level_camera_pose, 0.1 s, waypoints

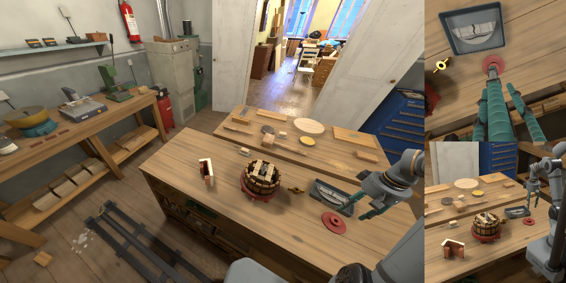R 596 610 266, 0 100 0, 99 0 -15, 60. Base. Camera 761, 0 66 75, 100 0 0
R649653316500600500599500485060 B500500500

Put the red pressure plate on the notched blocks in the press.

R649666316500600500599500489060
